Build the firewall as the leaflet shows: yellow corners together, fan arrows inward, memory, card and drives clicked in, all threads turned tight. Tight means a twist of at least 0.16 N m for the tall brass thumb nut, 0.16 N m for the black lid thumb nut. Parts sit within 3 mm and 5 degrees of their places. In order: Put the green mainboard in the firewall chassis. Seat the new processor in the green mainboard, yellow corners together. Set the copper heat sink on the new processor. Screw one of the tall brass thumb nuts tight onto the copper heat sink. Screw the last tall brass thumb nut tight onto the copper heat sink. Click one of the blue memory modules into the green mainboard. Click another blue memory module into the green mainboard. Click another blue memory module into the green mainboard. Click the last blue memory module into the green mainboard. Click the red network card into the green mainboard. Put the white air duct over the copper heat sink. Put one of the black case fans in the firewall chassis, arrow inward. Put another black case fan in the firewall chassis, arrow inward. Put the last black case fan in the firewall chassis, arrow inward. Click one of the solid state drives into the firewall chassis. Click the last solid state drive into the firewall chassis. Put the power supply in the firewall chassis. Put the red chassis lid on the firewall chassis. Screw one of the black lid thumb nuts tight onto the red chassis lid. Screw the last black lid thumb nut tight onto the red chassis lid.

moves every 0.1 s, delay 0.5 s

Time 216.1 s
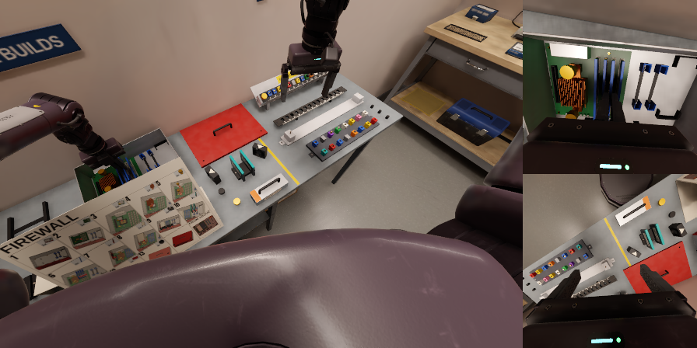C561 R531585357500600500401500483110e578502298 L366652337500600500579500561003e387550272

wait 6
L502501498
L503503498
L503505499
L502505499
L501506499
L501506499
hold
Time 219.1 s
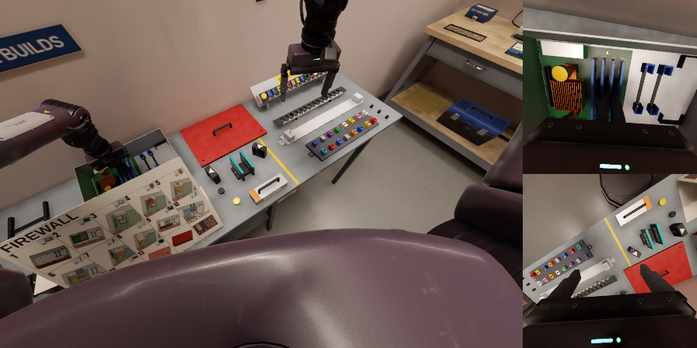C561 R531585358500600500401500483110e578502299 L366656338500600500579500561003e387553273

hold
hold
hold
L500496499500500501509
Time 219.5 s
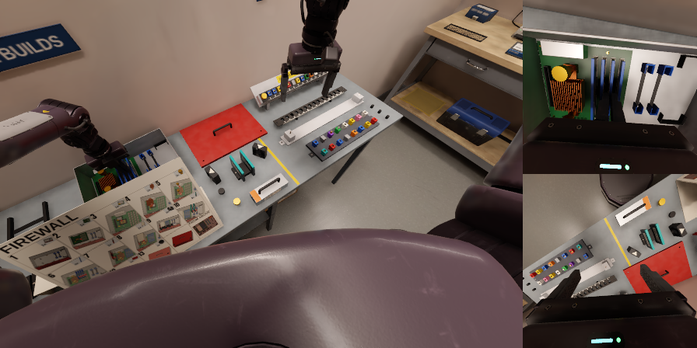C561 R531585357500600500401500483110e578502298 L366657337500600500579500561003e388553273

L500496499500500501509
L501496499501500500509
L501496499501500500509
L501496499500500501509
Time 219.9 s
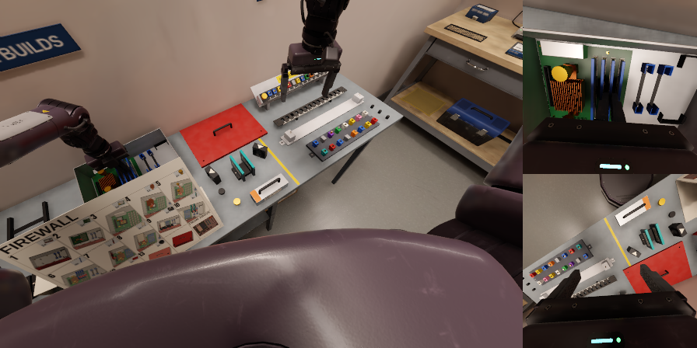C561 R531585357500600500401500483110e579502298 L366656337500600500579500561004e388553272

L501496499500500501509
L501496499500500500509
L501496499501500500509
L501497499501500501509
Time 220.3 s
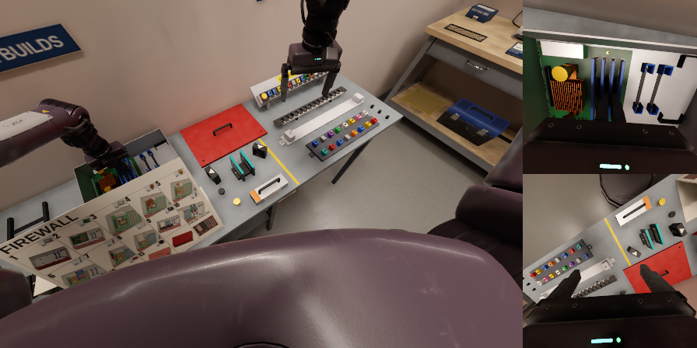C561 R531585357500600500401500483110e579502298 L366656337501600500579499561004e388553272

hold
L501497499500500500500
hold
hold
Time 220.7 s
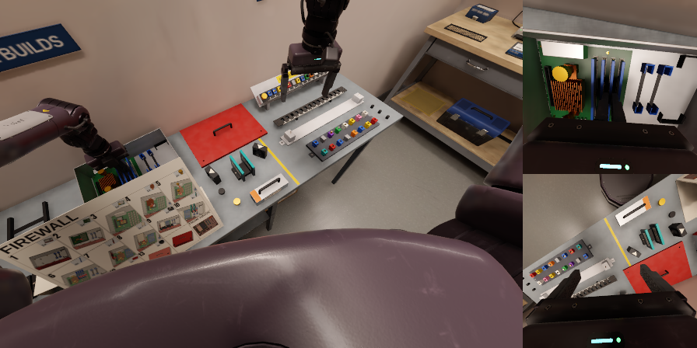C561 R531585357500600500401500483110e579502298 L366656337500600500579500561005e388553272

L501497498
L501496498
L501495498
hold
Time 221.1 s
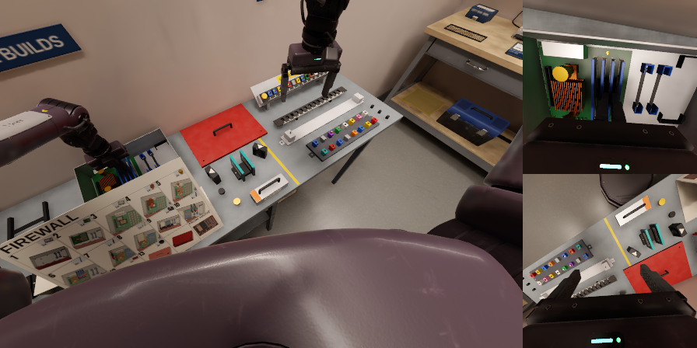C561 R531585357500600500401500483110e579502298 L366656338500600500579500561005e388553273

L501495498
L501495498
L502495498
L502497497500500500497
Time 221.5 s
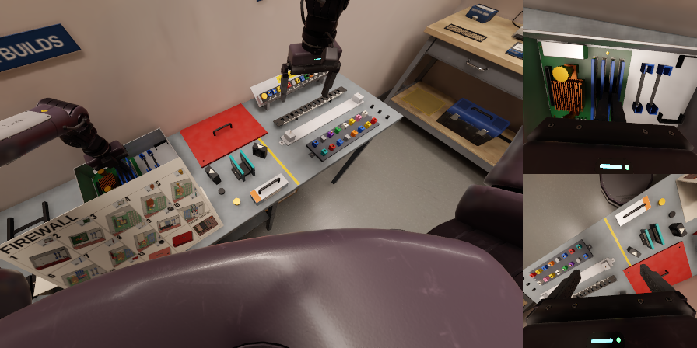C561 R531585357500600500401500483110e579502298 L366656337500600500579500561005e388552272

hold
L502498498
hold
hold
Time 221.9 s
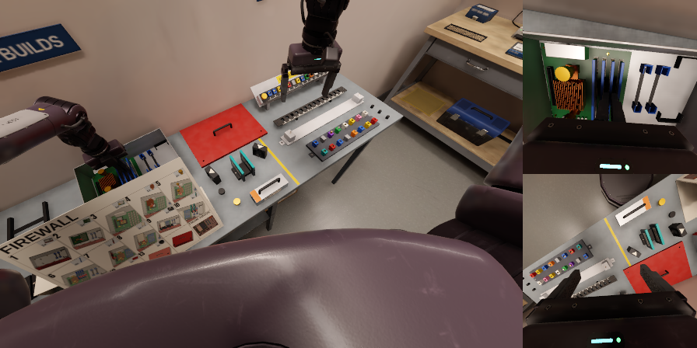C561 R531585357500600500401500483110e579502298 L366654338500600501579500561004e387552272

hold
hold
hold
hold
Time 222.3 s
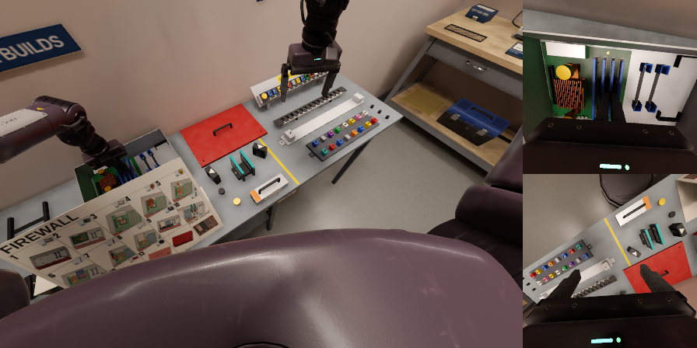C561 R531585357500600500401500483110e578502298 L366654337500600501579500561000e387551272

L502490499
L502481499
L501471498
L500465496499501500516
L494468490499506500500
L487477484500512500500
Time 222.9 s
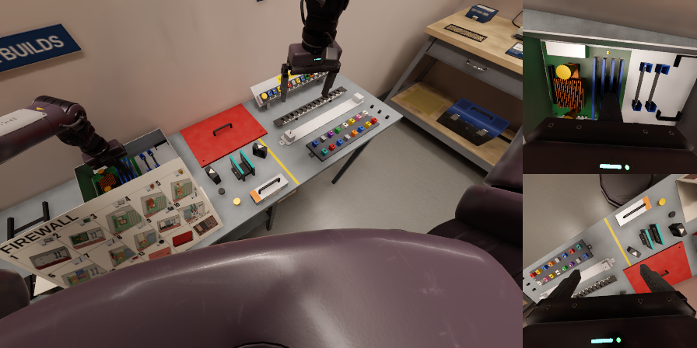C561 R531585357500600500401500483110e578502298 L366654337500600500579500561000e386551271

L481488478500517500500
L479495476500519500500
L484499481500515500500
L491499488500509500500
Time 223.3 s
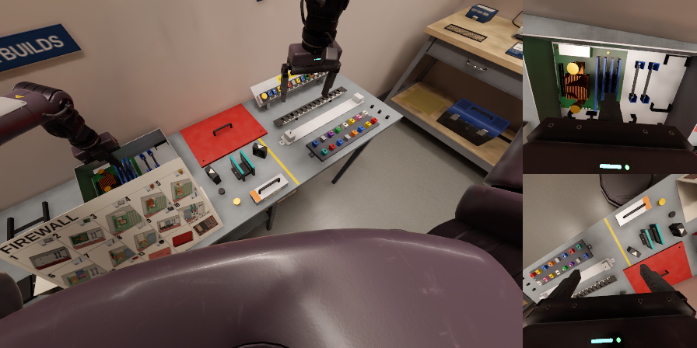C561 R531585357500600500401500483110e578502298 L366641337500600500580500560000e384544268

L497498495500504501500
hold
hold
L501499498
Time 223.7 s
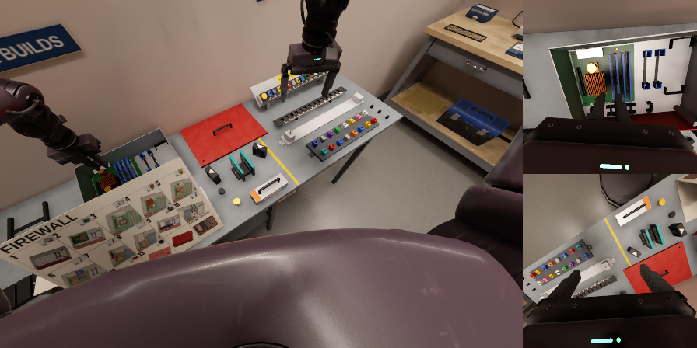C561 R531585357500600500401500483110e579502299 L357637328500600500592500538016e379541260

hold
hold
L501499498
hold
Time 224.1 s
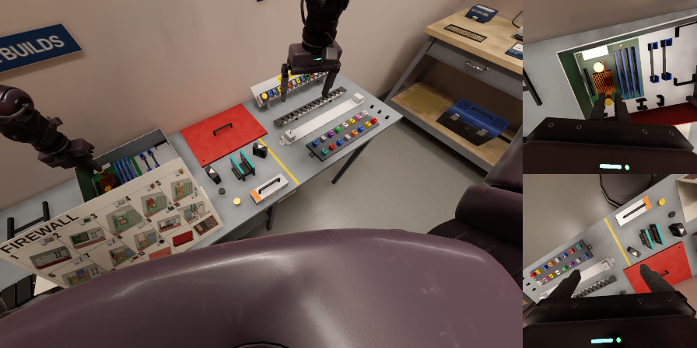C561 R531585357500600500401500483110e578502298 L355637326500600500594500533016e379541259

L501499499
hold
hold
hold
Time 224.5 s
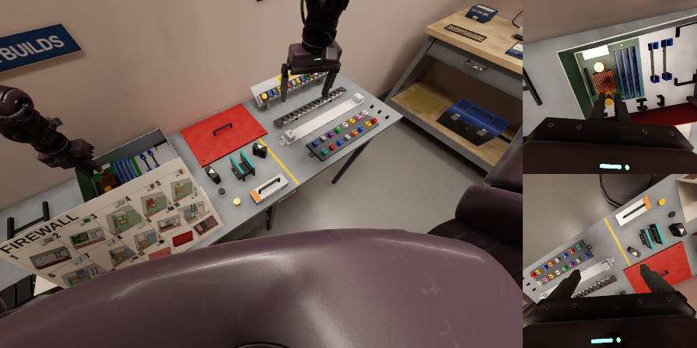C561 R531585357500600500401500483110e579502299 L355637326500600500594500533016e379541259

B499503504
B496510515
B491521530
B485532545
B481540557
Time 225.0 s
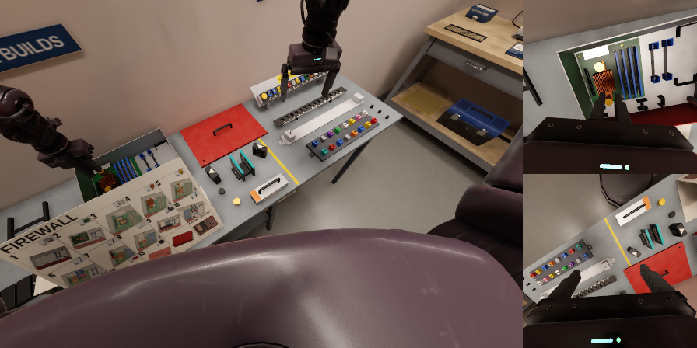C561 R531585357500600500401500483110e578502298 L355637326500600500594500533016e379541259

B478545565
B477547569
B477546567
B479543562
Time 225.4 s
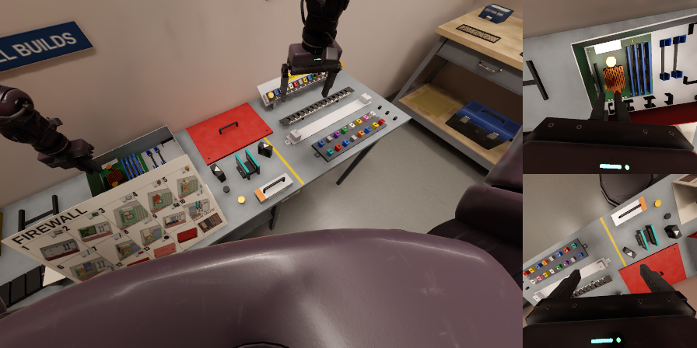C561 R530586356499600499401499483110e572502297 L354636325499600500594501533016e373541253

B482537554
B487528542
B492518528
B497508512
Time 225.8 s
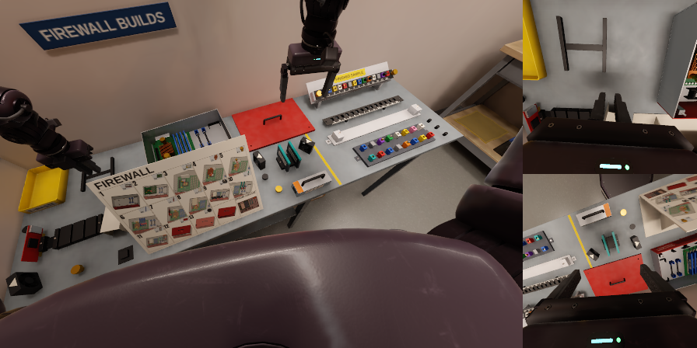C561 R531585357501600500401501483110e576502298 L356637326500600500594500533016e377541254

hold
hold
hold
hold
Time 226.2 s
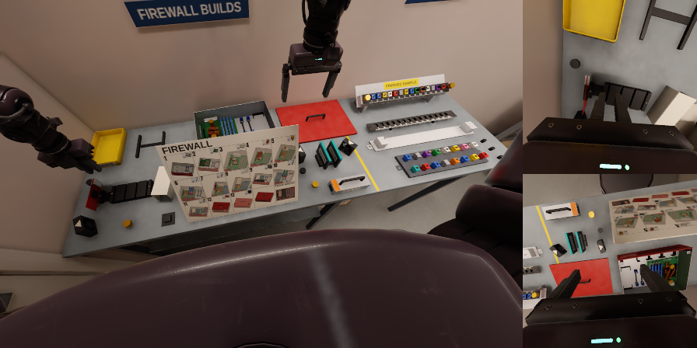C561 R532585358501600500401501483110e580503300 L356637327500600501594500533016e380541259

hold
hold
hold
hold
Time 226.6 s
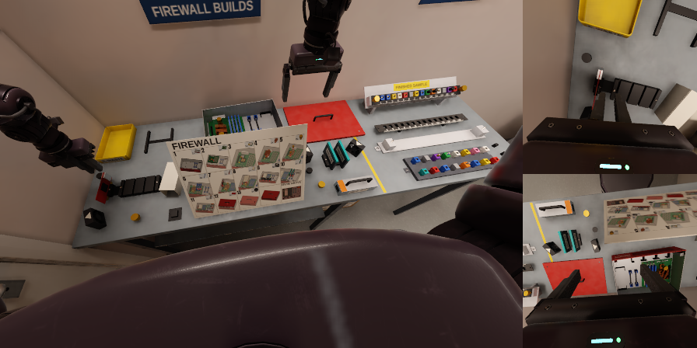C561 R532586357500600500401500483110e578502298 L356636326499600500594501533016e378541259

hold
L497499493500504500500
R500499498 L491500487500508500500
L488504484500509500500e497507495
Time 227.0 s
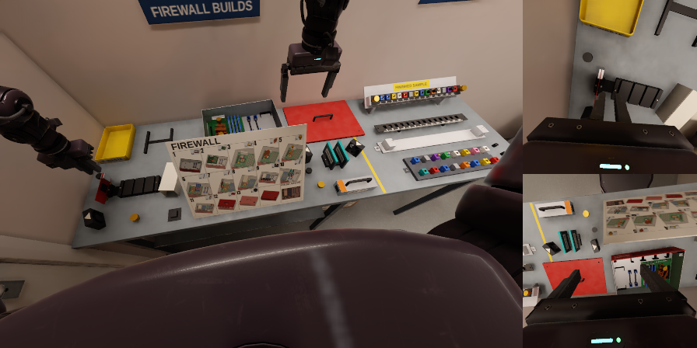C561 R531585357500600500401500483110e579502299 L355637326500600500594500533016e379541259

L488509484500509500500
L492514488500507500500
L498515495500504500500
L501512498e502510507
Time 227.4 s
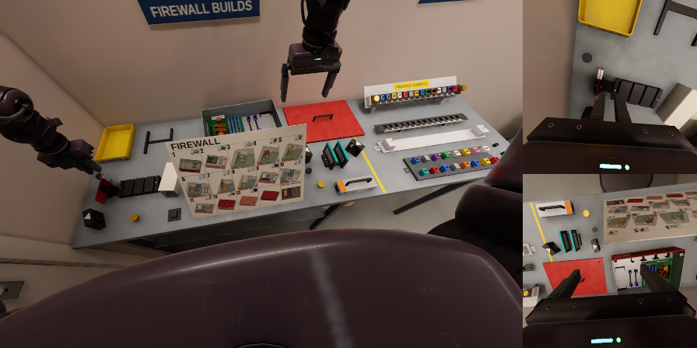C561 R531585357500600500401500483110e578502298 L353637324500600500596501529016e378541257

L502507499e502509505
L501503498e500507504
hold
hold
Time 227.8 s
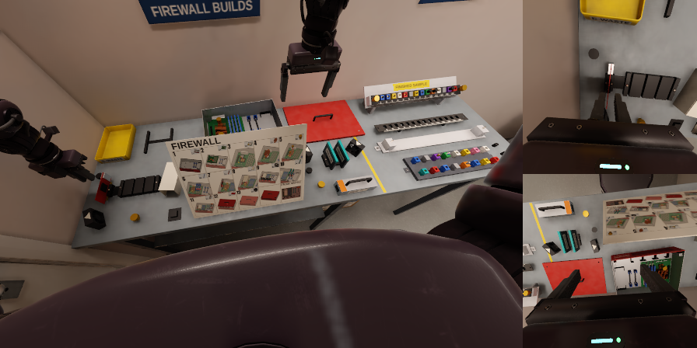C561 R531585357500600500401500483110e579502299 L349642320500600500598500518016e377544256

hold
hold
hold
hold
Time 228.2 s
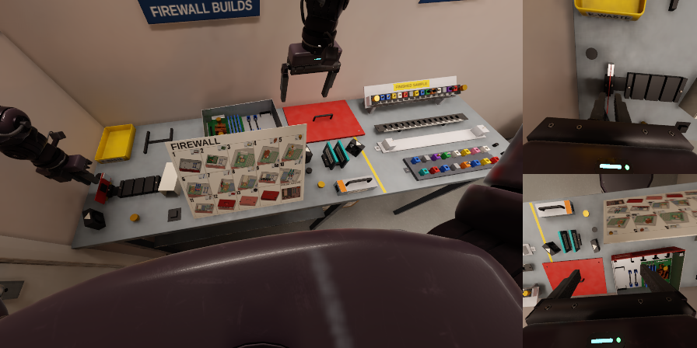C561 R531585357500600500401500483110e578502298 L349645319500600500598500517016e377547255

L502499499
hold
L502498499
hold
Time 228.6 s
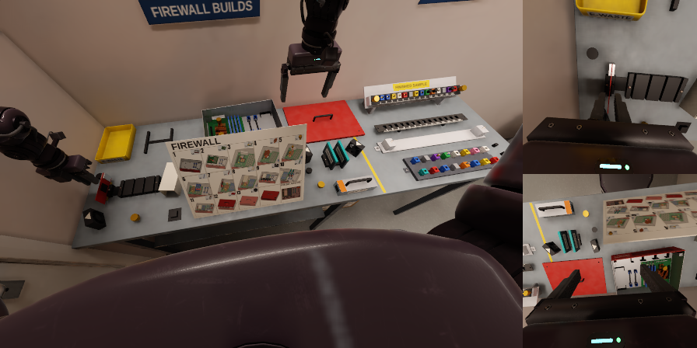C561 R531585357500600500401500483110e578502299 L349645319500600500598500517016e377547255

hold
L501507499
L501515498
L501518498
L501515498
L501509499
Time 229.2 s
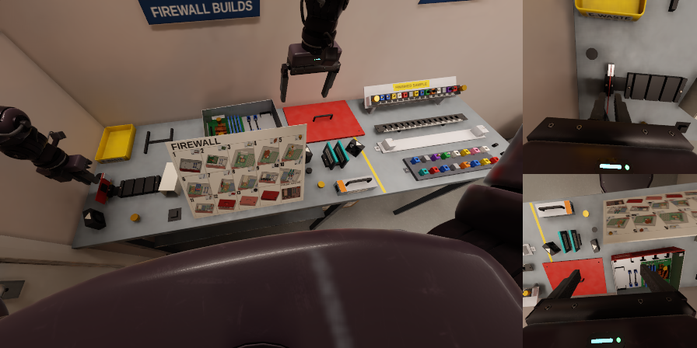C561 R531585357500600500401500483110e578502299 L349645319500600500598500517016e377547255

hold
hold
L501498499501500500484
hold
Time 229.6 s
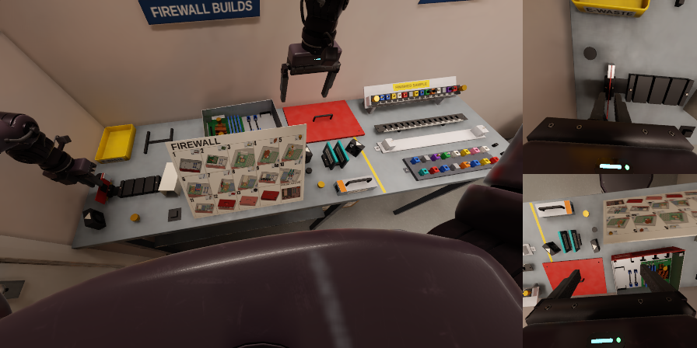C561 R531585357500600500401500483110e578502299 L349652319500600500598500517016e378550257

hold
hold
hold
hold
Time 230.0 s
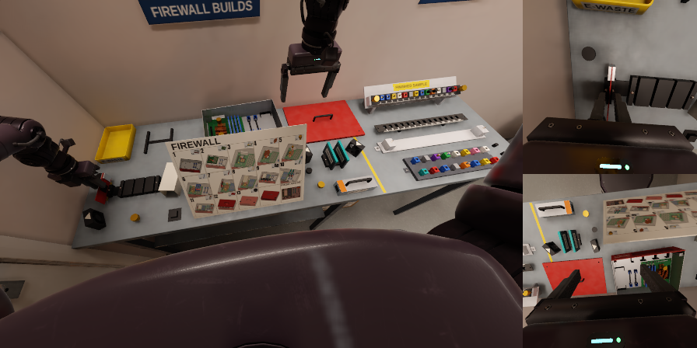C561 R531585357500600500401500483110e578502299 L349654319500600500599500517016e378551257

L502497498
L502492498
L502485499
L502476499
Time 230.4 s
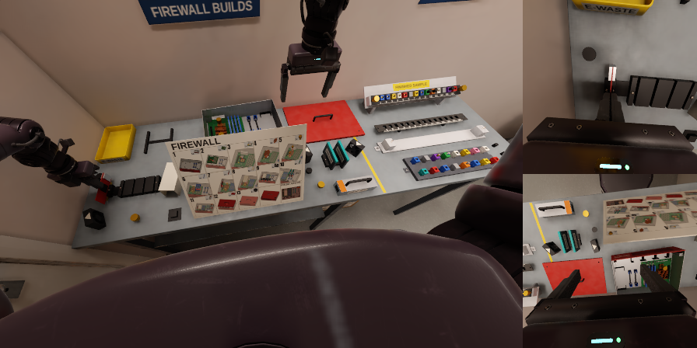C561 R531585357500600500401500483110e578502299 L349654319500600500598500517001e378551257

L502468499
L502462499
L501459498
L501461498
L501467499
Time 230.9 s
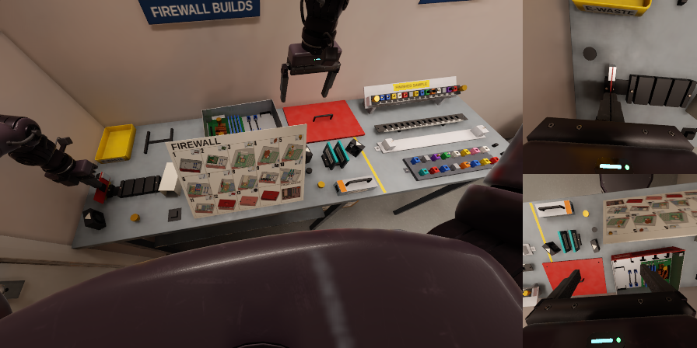C561 R531585357500600500401500483110e579502298 L349649319500600500599500517001e377548255

L502477499
L502485499
hold
L501497499
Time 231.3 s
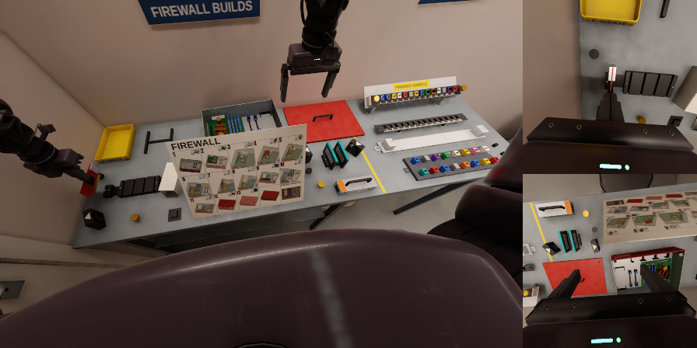C561 R531585357500600500401500483110e578502299 L349633319500600501598500517001e375542251

hold
hold
hold
hold
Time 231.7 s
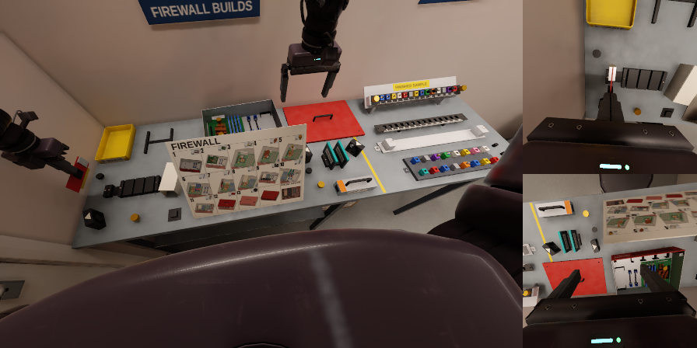C561 R531585357500600500401500483110e578502299 L349625319500600500599500517001e375540251

B501499496
B503495485
B506490470
B509485455
B511481442
B512478434
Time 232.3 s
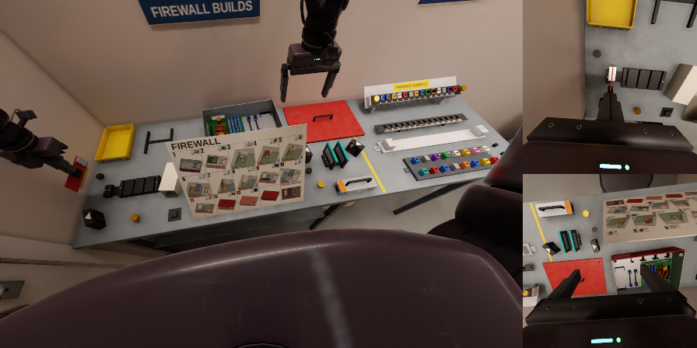C561 R531585357500600500401500483110e579502299 L349625319500600500599500517001e376540251

B512476431
B512477432
B511479437
B510482446
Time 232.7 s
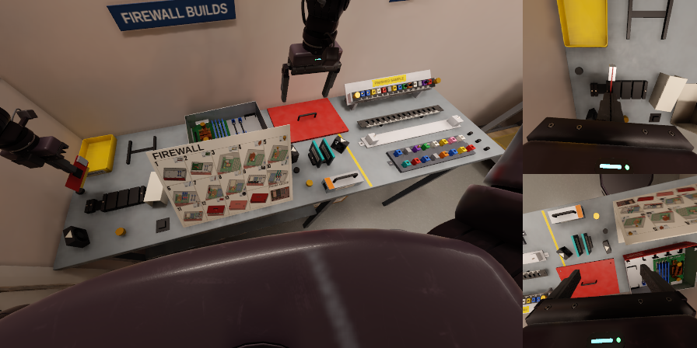C561 R532585358500600500401500483110e580503299 L350625320500600500599500517001e377540252

B508486458
B505491472
B502496488
hold
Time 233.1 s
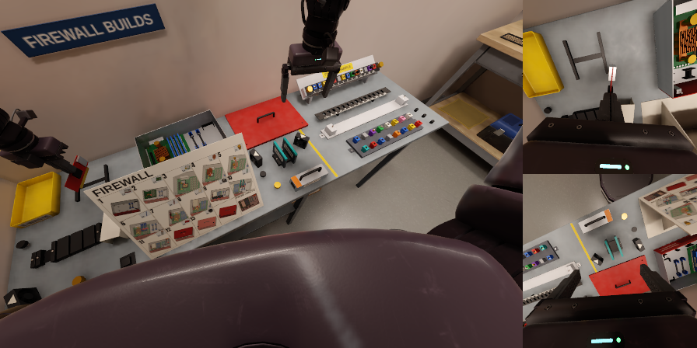C561 R531585357500600500401500483110e578502298 L349624319500600500599500517001e375540250

hold
hold
hold
hold
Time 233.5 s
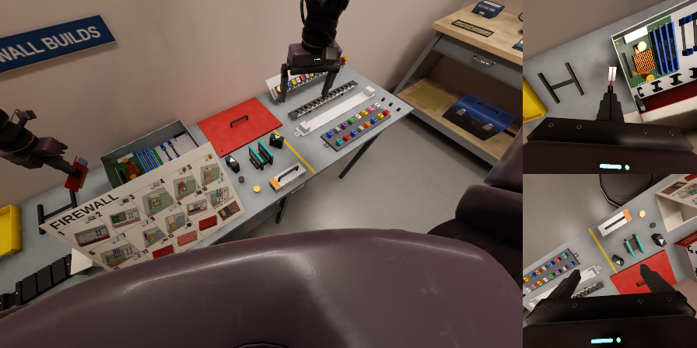C561 R530586357500600500401500483110e577502297 L349624319500600500599500517001e374540250

hold
hold
hold
hold
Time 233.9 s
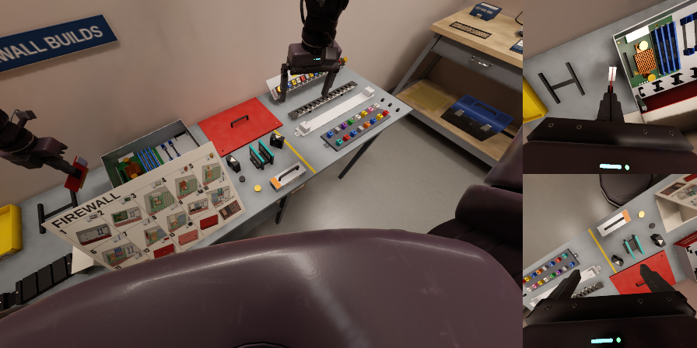C561 R531585357500600500401500483110e579502299 L349625319500600500598500517001e376540251

L507499505500493500500
L514499513500485500500
L521499520500477500500
L524501523500473500500e512499525
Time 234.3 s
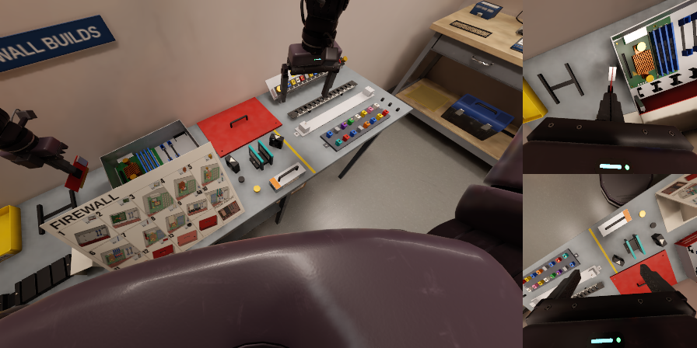C561 R531585357500600500401500483110e578502298 L349624319500600500599500517001e375540251

L522508520500476500500e512499523
L516516514500483500500e510508520
L508526506500490500500e508514516
L503533501
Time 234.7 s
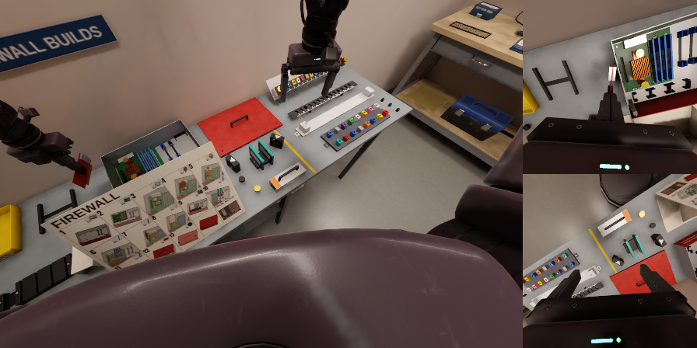C561 R531585357500600500401500483110e579502299 L354625325500600500593500537001e377540255

L501532499
L501527499
L502518499
L502510499
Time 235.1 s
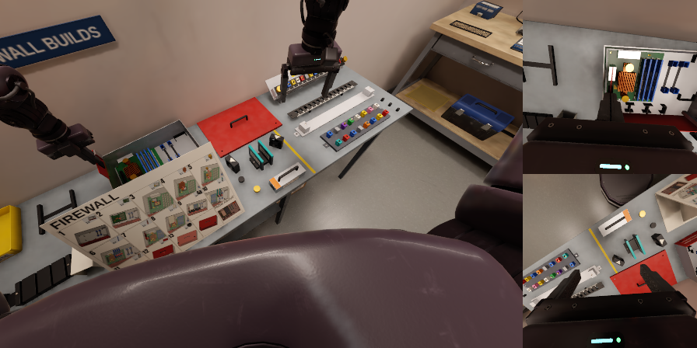C561 R531585357500600500401500483110e578502298 L360632331500600500579500561001e380542262

L502503499
L502500498
L501499498
hold
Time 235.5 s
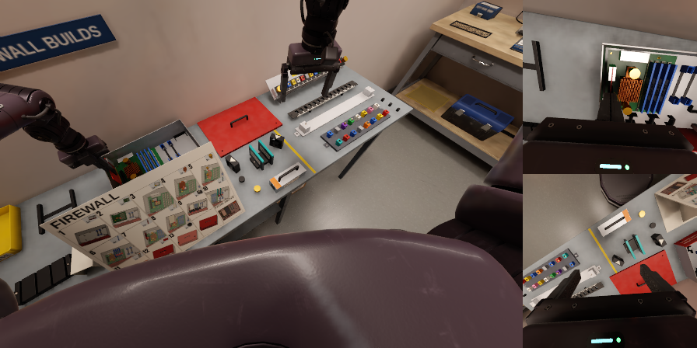C561 R531585357500600500401500483110e579502298 L361645332500600500579500561001e382548265

hold
hold
hold
hold
